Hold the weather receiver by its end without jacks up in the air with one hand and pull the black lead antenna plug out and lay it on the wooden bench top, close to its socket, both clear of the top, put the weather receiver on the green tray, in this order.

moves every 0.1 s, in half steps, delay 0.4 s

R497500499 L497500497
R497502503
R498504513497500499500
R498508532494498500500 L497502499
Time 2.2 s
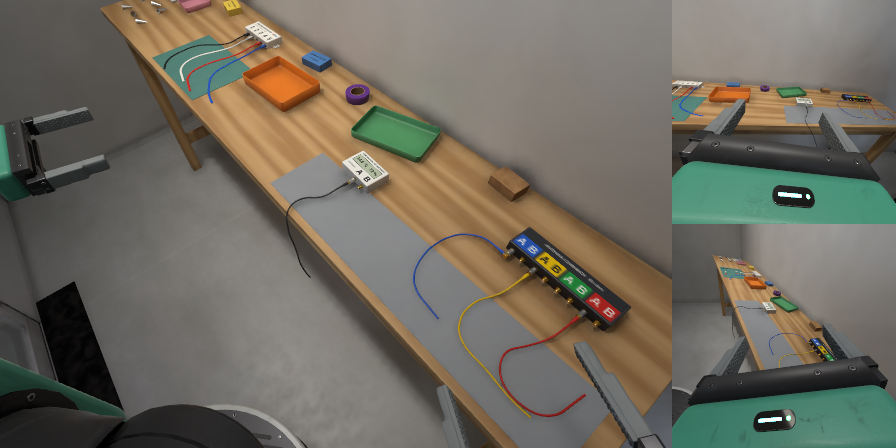C554 R531589277490519598590460517110e474635181 L405587363586510550550507414110e267594311

R498514553490498501496
R501520575485496500500
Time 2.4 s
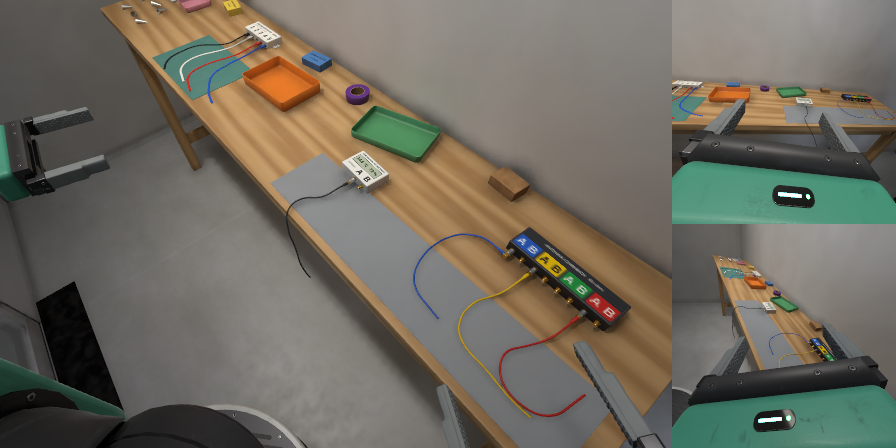C554 R531589277490519598590460517110e474635181 L405587363586510550550506414110e267594312

R499524590482496502500
R500526601480496502500e634484539
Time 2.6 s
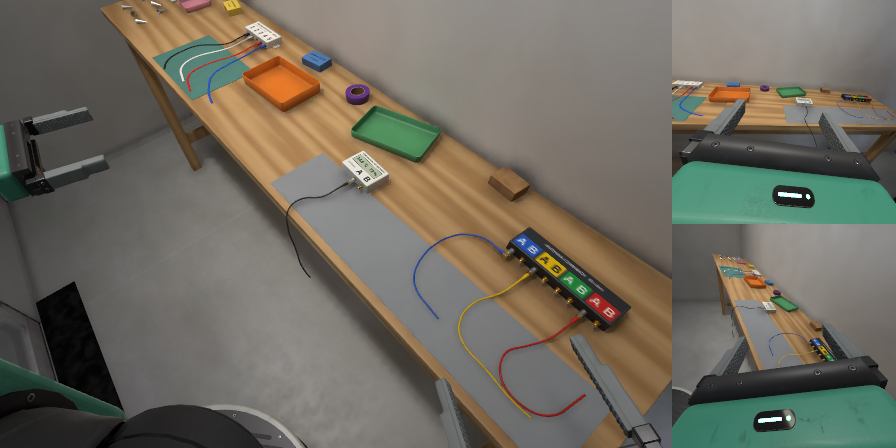C554 R531590279490521597590460518110e475635181 L405587363586510550550506414110e267594312

R499526603479496500496e637482555
R500524605479496500500
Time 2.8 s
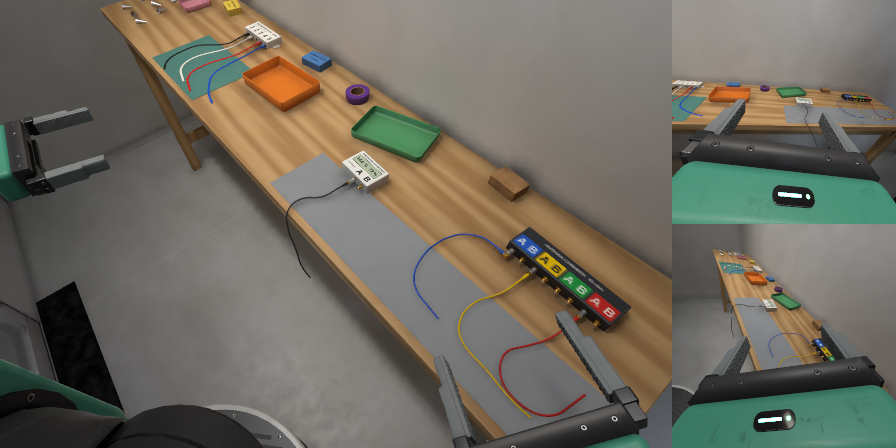C554 R531592288488526596590462522106e486634182 L405587363586510550550506414110e267594312

R500524605481496500500
R500526605481498500500
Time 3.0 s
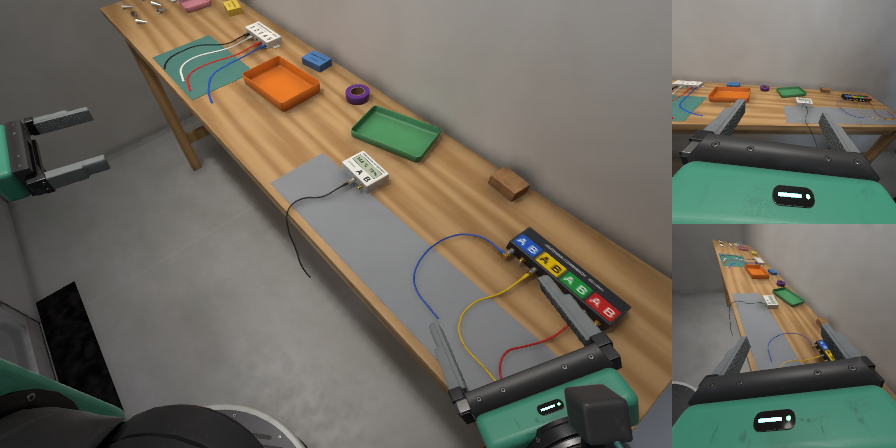C554 R532595297486531594590465525106e492632182 L405587363586510550550506414110e267594312

R500526605479498500496
R497524604480496502500
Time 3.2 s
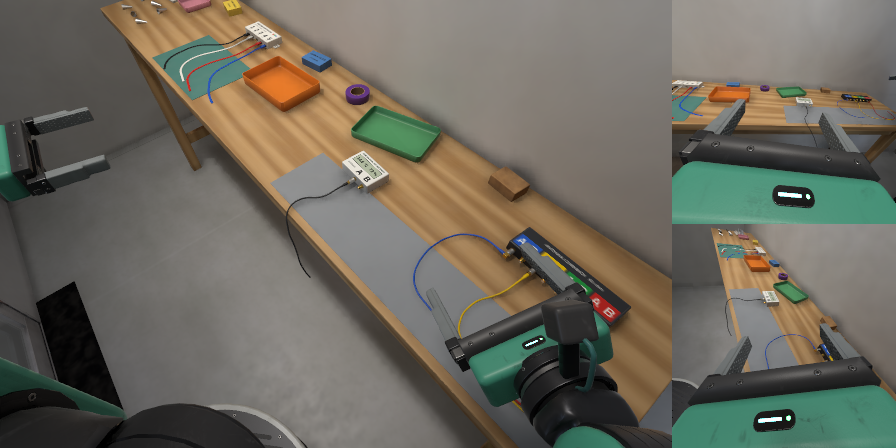C554 R532598308484539591590467530102e506631187 L405587363586510550550506414110e267594312

R491522604480496502500
R478520602479496500500
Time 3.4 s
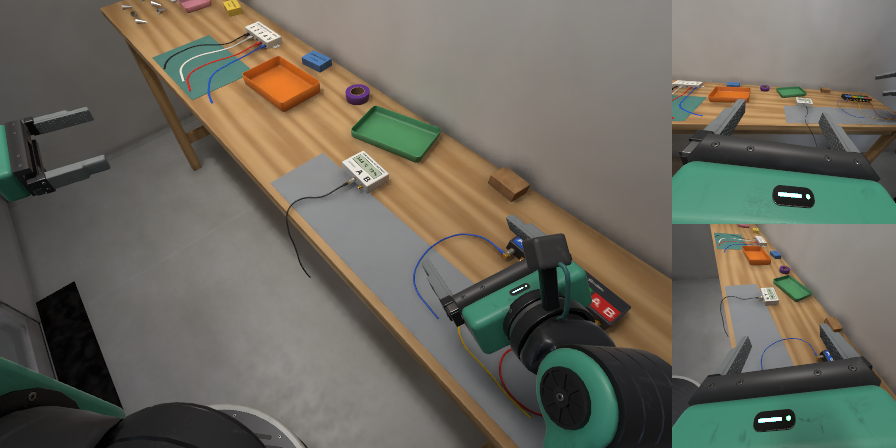C554 R533602322482546587589471534102e526626198 L405587363586510550550506414110e267594311

R464518599479494500496
R458514587480496502500e576414608
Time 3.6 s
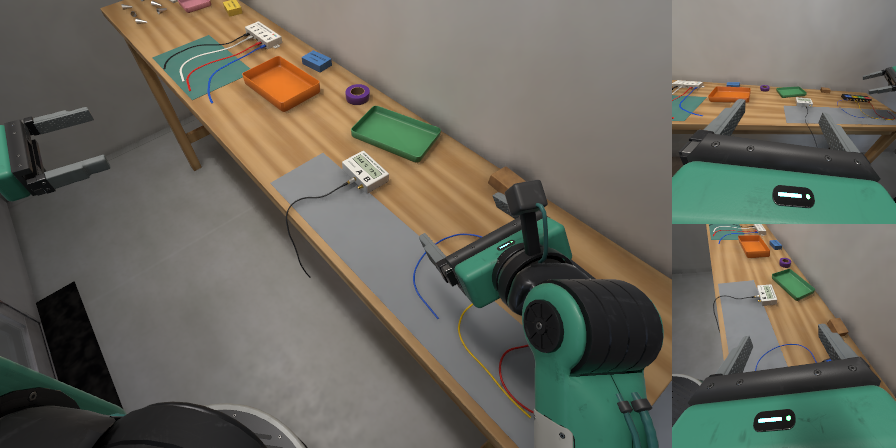C554 R533605334480553583589475538098e538621207 L405587363586510550550506414110e266594311

R457508570484496501500e561410594
R457506556485498500500e540430588
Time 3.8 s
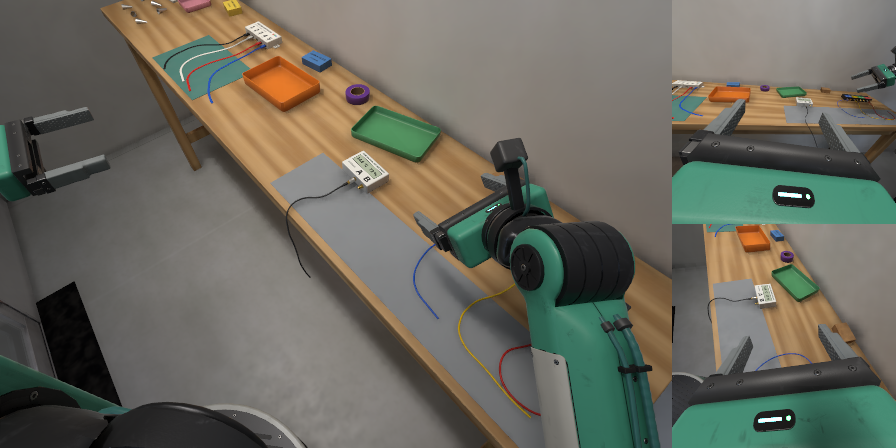C554 R532607342478557579589478541098e543618213 L405587363586510550550506414110e266594311

R456506552485498500500e507490596
R450506554486498502500e472554612
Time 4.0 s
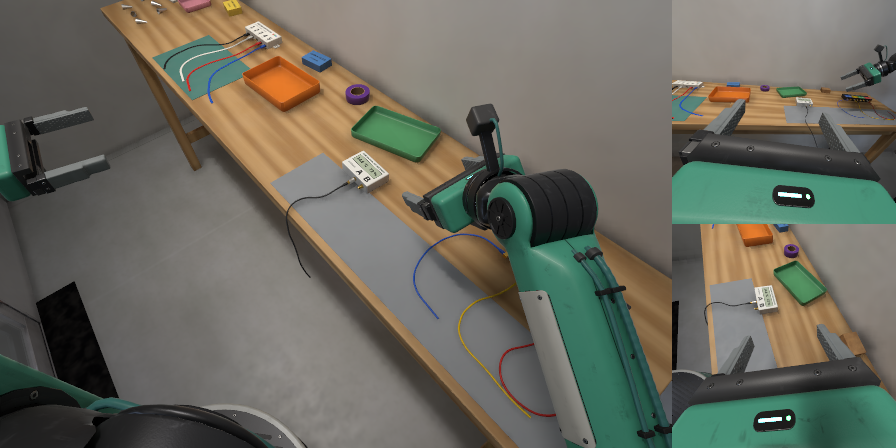C554 R527610355476564572588483545094e556605229 L405587363586510550550506414110e266594311

R441506559486496502496e447584624
R436516564484496501500e440572628
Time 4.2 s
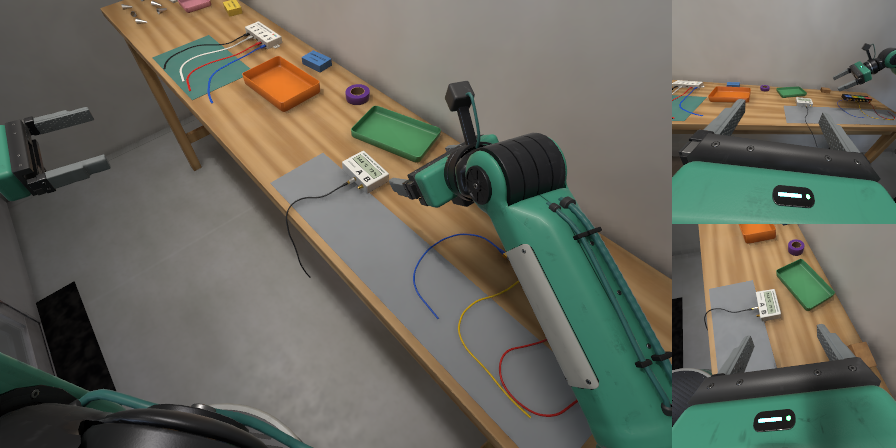C554 R523611362475568568587485547094e561597238 L405587363586510550550506414110e266594311

R434526571482494502500
R447536565482494502500
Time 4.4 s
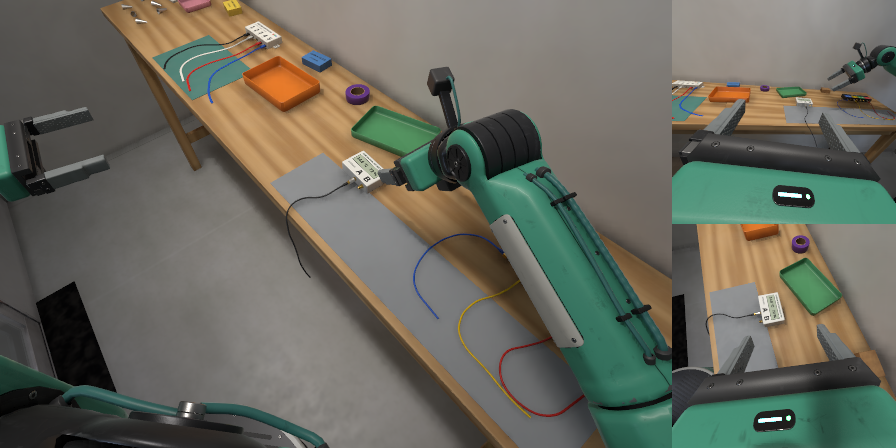C554 R520612366474571565587488548094e562597242 L405587363586510550550506414110e266594311

R463542554485496500500
R477536534490498501500
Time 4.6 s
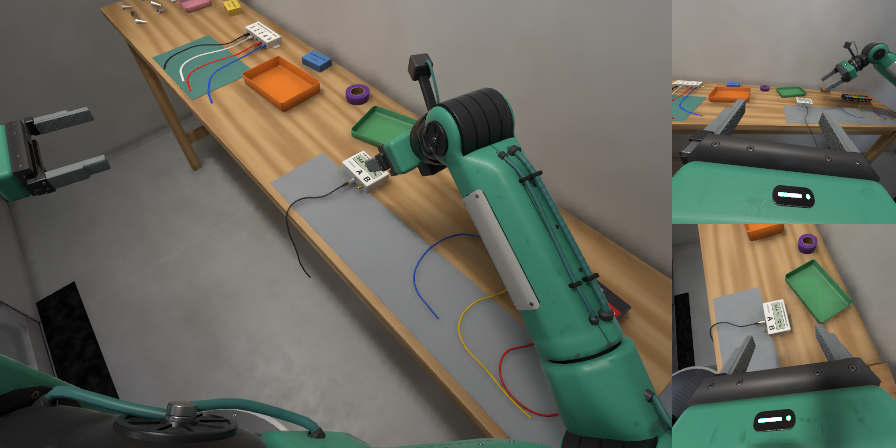C554 R514613373472574561586492550090e557606255 L405587363586510550550506414110e266594311

R487522519494500500500
R494510508
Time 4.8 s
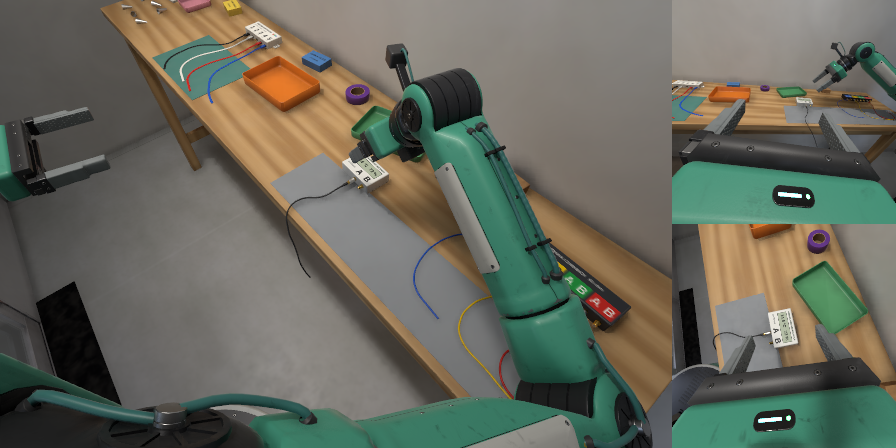C554 R507616381470578555585496552090e552611268 L405587363586510550550506414110e266594311

hold
hold
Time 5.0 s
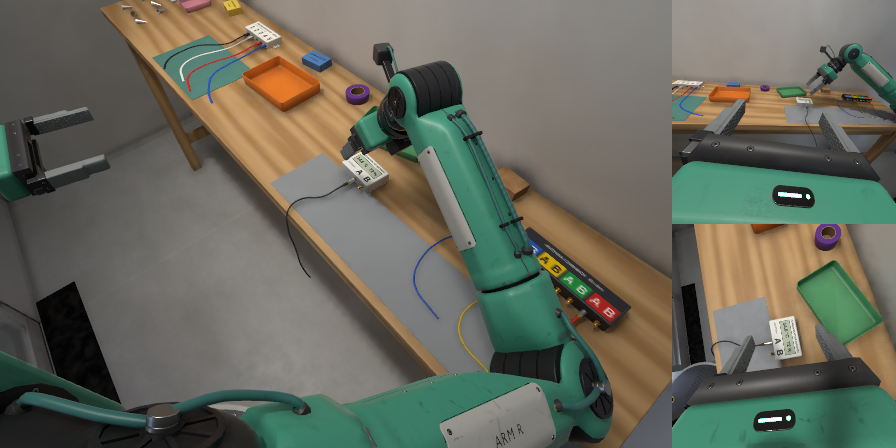C554 R504621386469581550584499554090e548612277 L405587363586510550550506414110e266594311

hold
hold
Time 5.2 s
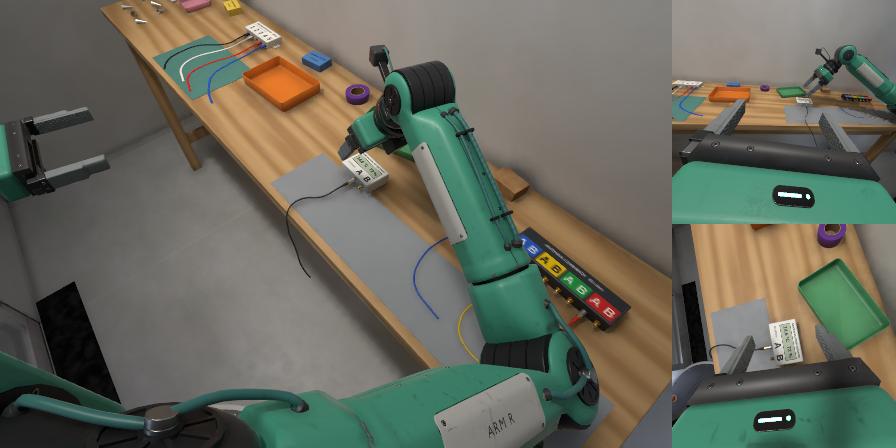C554 R503623388469582548584500553090e545613280 L405587363586510550550506414110e266594311

hold
R499498496
hold
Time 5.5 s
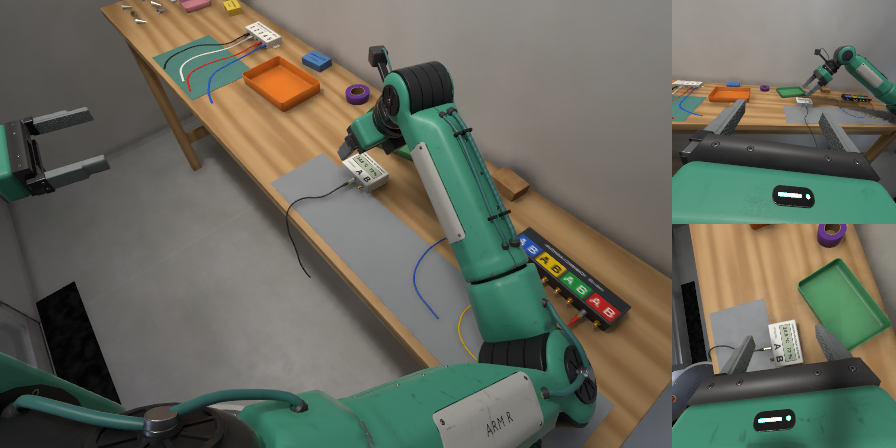C554 R504623388469582548585500553090e545614280 L405587363586510550550506414110e266594311

hold
R497500497
hold
R497500499500500500496
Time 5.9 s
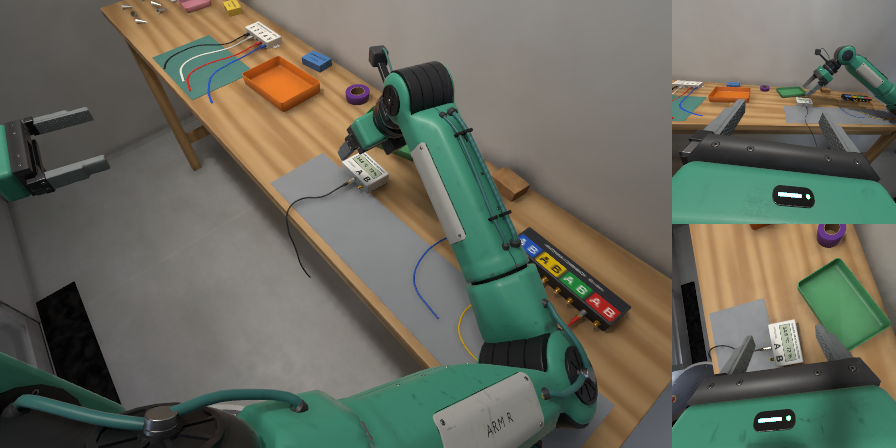C554 R504623388469582548585500553090e545613280 L405587363586510550550506414110e266594311

R494506502
R491518505500498500495
R485534513
R479548519500496500496
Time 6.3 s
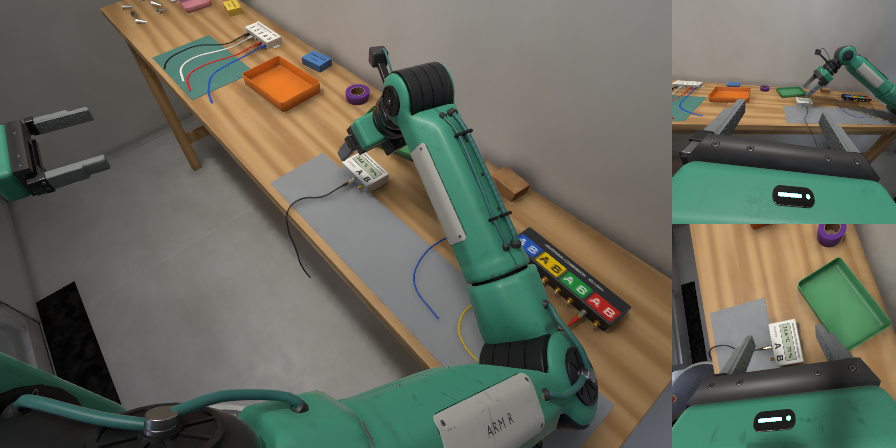C554 R504623388469582548585500553087e545614280 L405587363586510550550506414110e266594311

R476556522500496500500
R478554522502496499500
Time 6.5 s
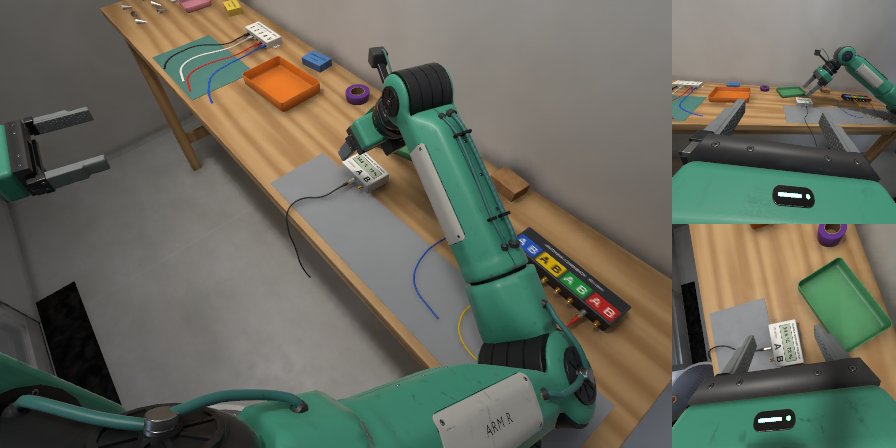C554 R503625389469582548584500554082e545614280 L405587363586510550550506414110e266594311

R481544514
R488528508500498500500
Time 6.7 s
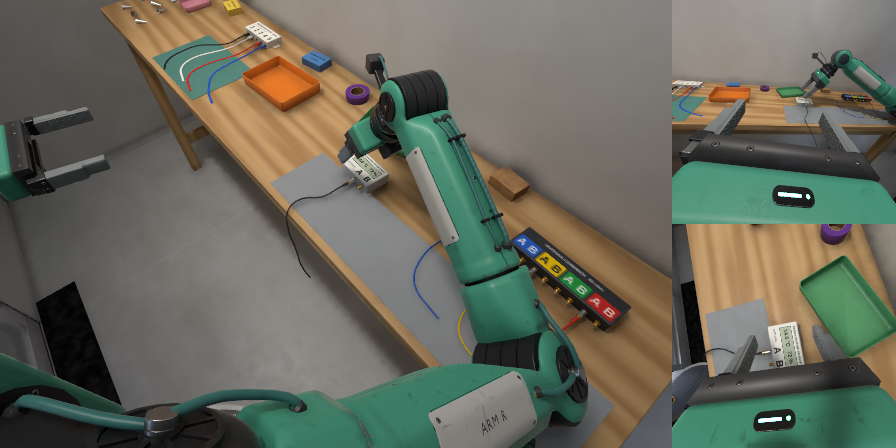C554 R502628390469582548584500554078e544615281 L405587363586510550550506414110e266594311

R493512504
hold
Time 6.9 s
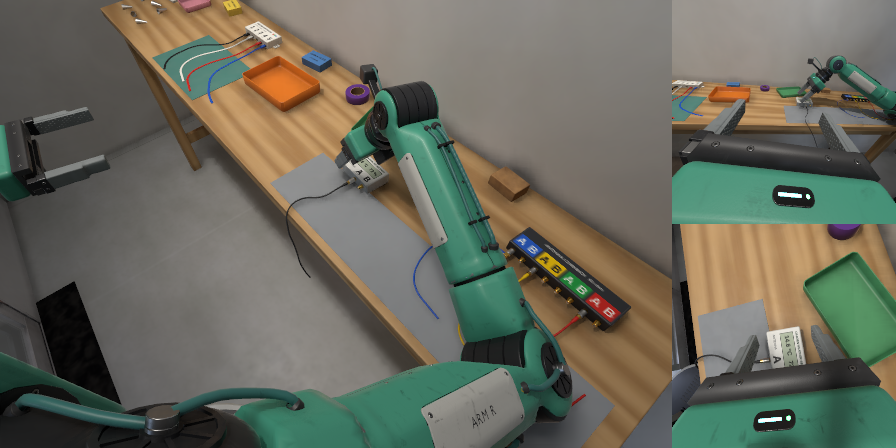C554 R499636393468582547583500556078e540619282 L405587363586510550550506414110e266594311

hold
R493502498500500500460
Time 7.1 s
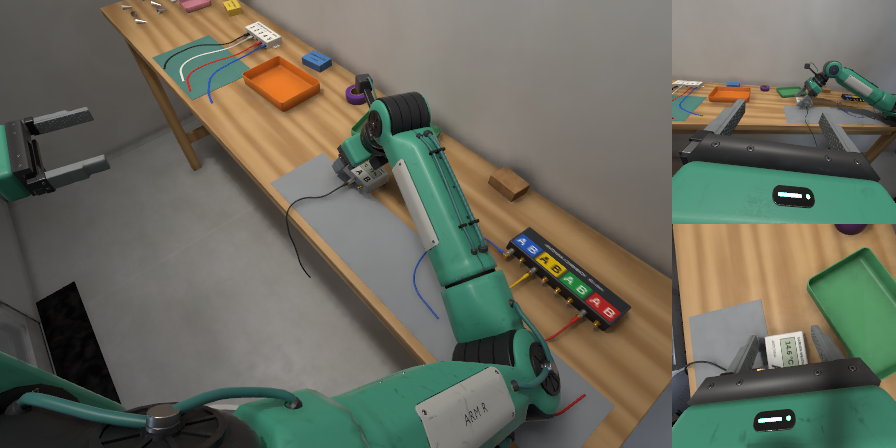C554 R498639394468582547583500556078e539620283 L405587363586510550550506414110e266594311

R491500499500500500460
R491502499500500500460 L497500499
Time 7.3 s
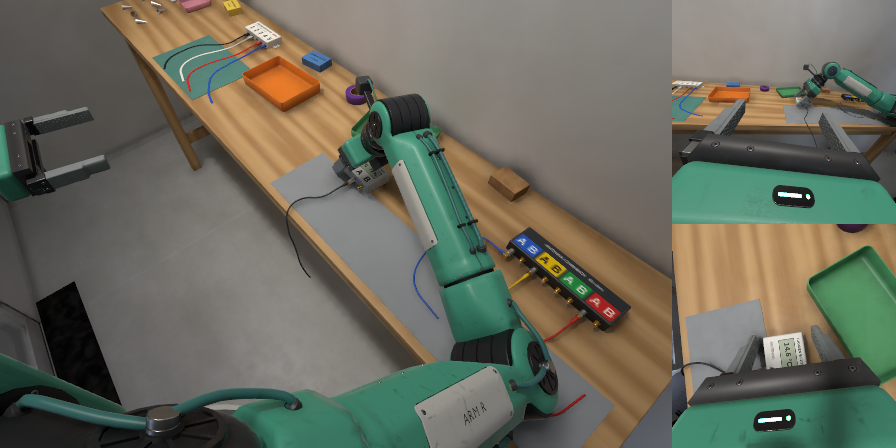C554 R498640395467582547582500557078e539620283 L405587363586510550550507414110e266594311

R496500501501500502490
R496500499501500502490
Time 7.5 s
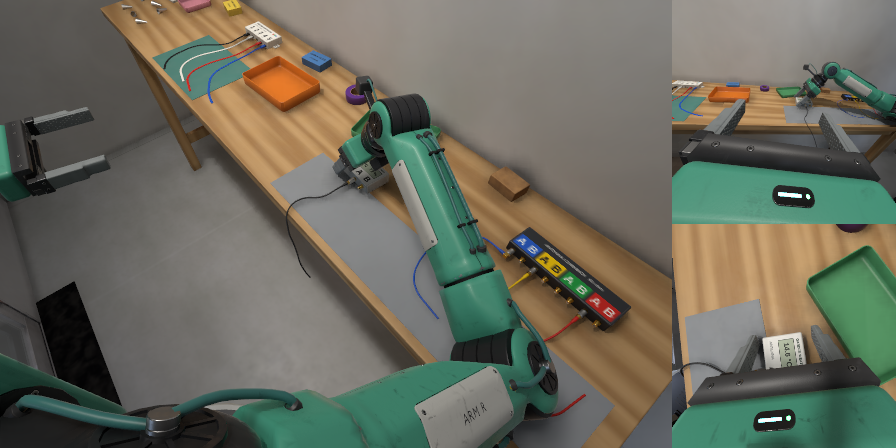C554 R498640395468582547582500557078e539620283 L405587363586510550550506414110e267594311

R496496501500500500490
R496490501
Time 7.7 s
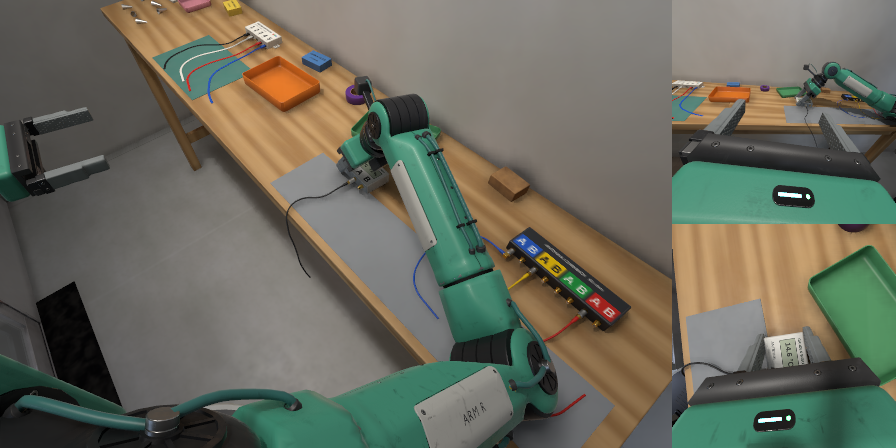C554 R498640394467582547582500557054e539620283 L405587363586510550550506414110e266594311

hold
R496488501 L497500497
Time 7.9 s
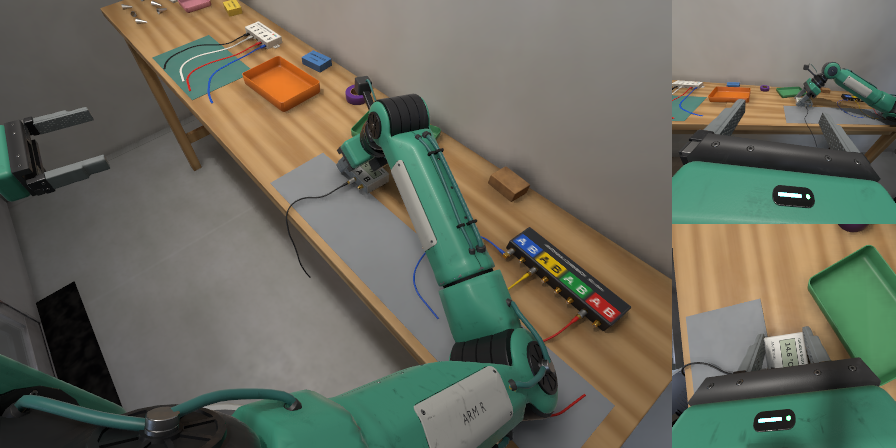C554 R498640394467582547582500557054e539620283 L405587363586510550550506414110e266594311

hold
hold
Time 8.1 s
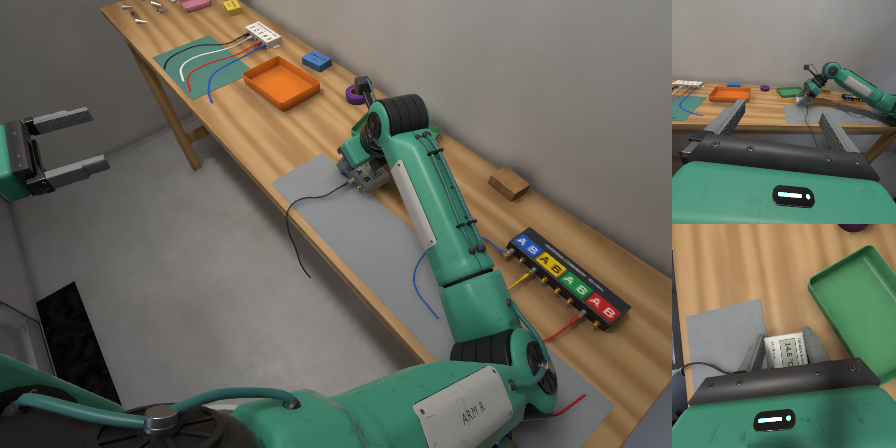C554 R498640394468582547582500557054e539620283 L405587363586510550550506414110e266594311

Re501494508
Re513478508
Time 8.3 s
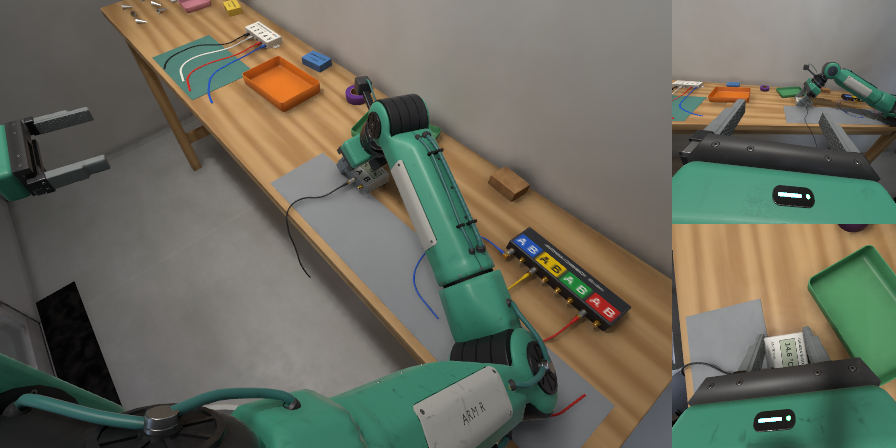C554 R498640394468582547582500557054e539620283 L405587363586510550550506414110e267594312

Re530460507
R494488502e534450508
Re532448509
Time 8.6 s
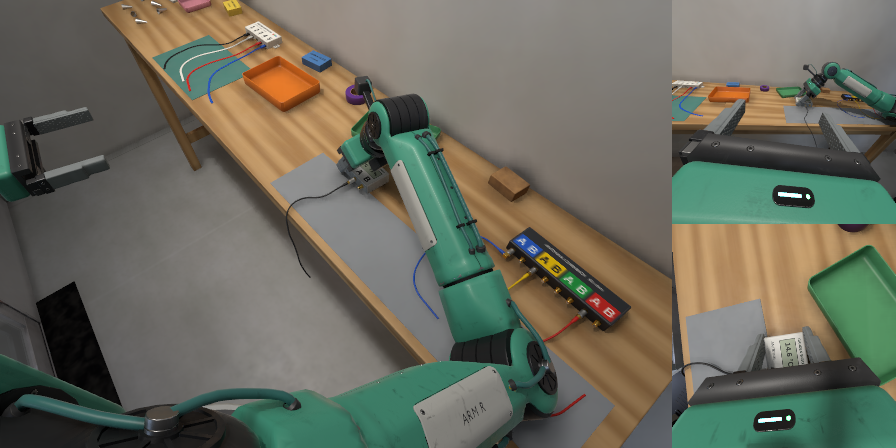C554 R498640394468582547582500557054e539620283 L405587363586510550550506414110e266594311

Re524456509
hold
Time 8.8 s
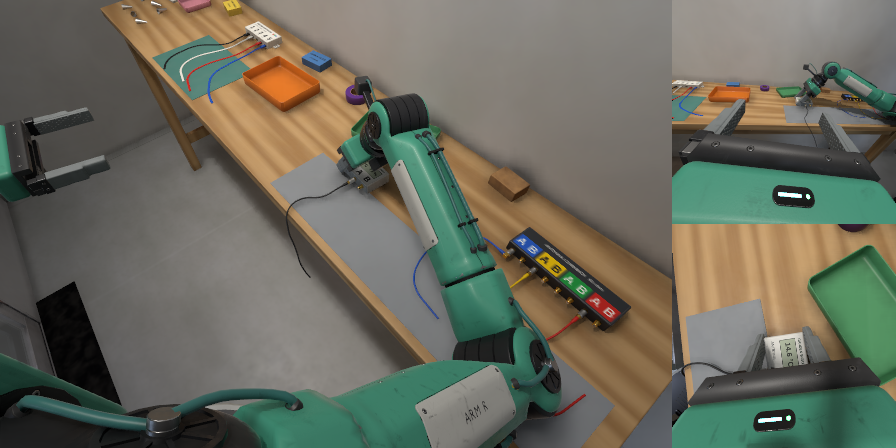C554 R498640394468582547582500557054e542616283 L405587363586510550550506414110e266594311

hold
hold
